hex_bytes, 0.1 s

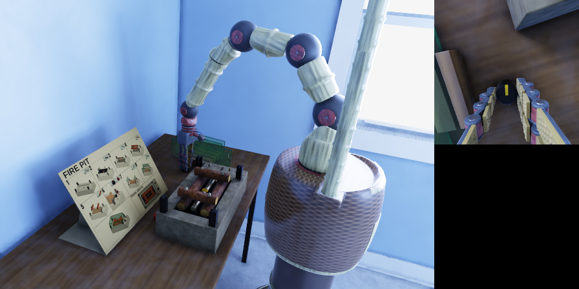R -87 756 1363, -1 100 0, -57 0 -82, 32. Base. Camera 793, 3 43 90, 100 -8 0

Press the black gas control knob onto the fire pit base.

8017FD775800800800FFF800800800
